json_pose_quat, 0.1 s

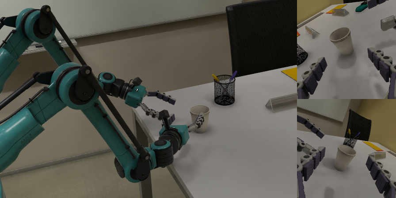R 736 156 867, 62 78 -6, 78 -61 16, 93. L 720 292 835, 78 -49 -38, -57 -81 -14, 93. Camera 220 -1195 1679, 24 86 -45, 95 -31 -7
{"right": {"position": [0.736, 0.156, 0.867], "rotation": [0.244, -0.629, -0.368, -0.640], "gripper": 0.093}, "left": {"position": [0.720, 0.292, 0.835], "rotation": [0.114, 0.778, -0.289, 0.546], "gripper": 0.093}}

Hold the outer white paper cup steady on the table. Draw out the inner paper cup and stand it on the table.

{"right": {"position": [0.747, 0.166, 0.862], "rotation": [0.281, -0.646, -0.300, -0.644]}, "left": {"position": [0.730, 0.290, 0.827], "rotation": [0.148, 0.783, -0.219, 0.563]}}
